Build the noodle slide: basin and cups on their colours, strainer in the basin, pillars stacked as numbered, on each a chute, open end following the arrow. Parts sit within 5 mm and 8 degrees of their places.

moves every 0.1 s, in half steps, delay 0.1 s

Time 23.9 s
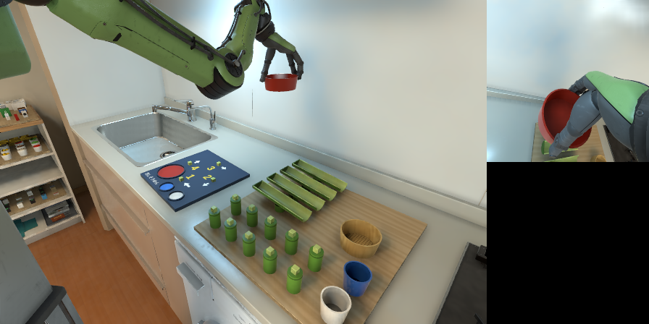C529 R530542472503600498595498531096t515483621i521606624m504602626r488599622e486526400

R422548503500482500500
R411552500500478500500
R404558499501472501500
R405560500501470501500
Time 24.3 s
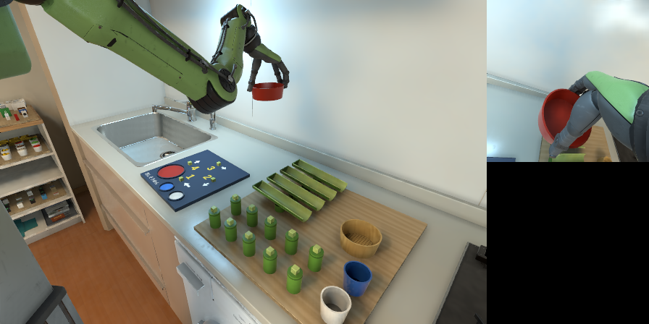C529 R516550472503600499591498542096t515483621i521606624m504602626r488599622e481534396

R404562502501466501500
R402562503500464503500
R401562502500462503500
R402560500501462501500
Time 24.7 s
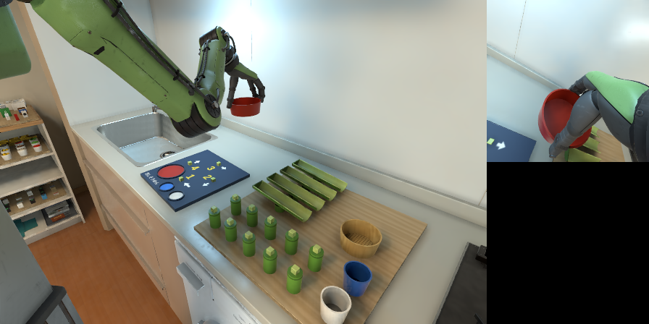C529 R497563472503600500578498562096t515483621i521606624m504602626r488599622e471545388

R402560500503462503500
R402560500501462504500t498517505r500497500
R402562500500462503500
R402562500500462503500
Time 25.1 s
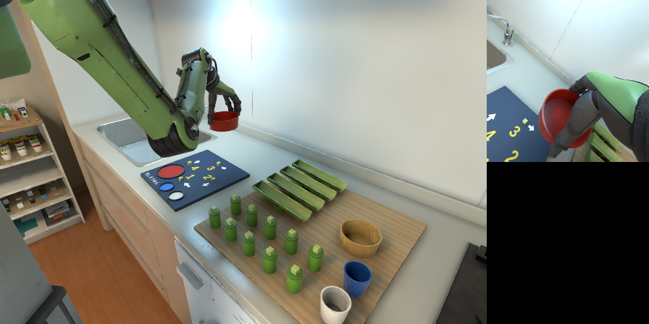C529 R477575472501600502559498581096t514483621i521606624m504602626r488599622e459554382

R402562500500464503500
R402562500500466503500
R402562500501466501500t501517505i499493502m501495500
R404560502501468501500
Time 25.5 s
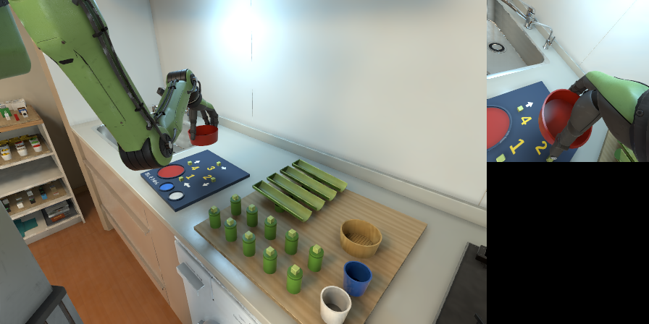C529 R458588471499600501536499593096t513482621i521606624m504602626r487599622e445559377

R402560500501470501500
R402562500500472503500
R405564500500474503500
R412564501500478503500
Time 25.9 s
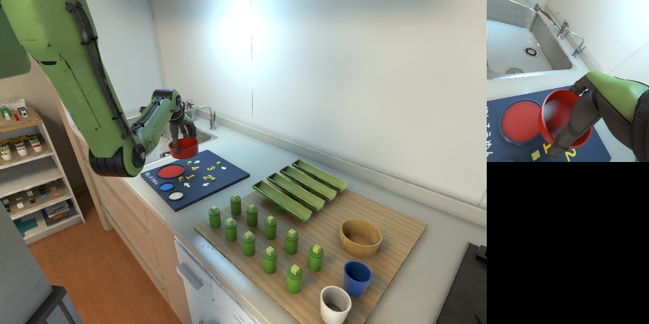C529 R438601472498600502514499599096t514482621i521605624m504602625r487599622e430561374

R436564500501484501500
R462558499500490500500
R484536499500494500500
R496512501
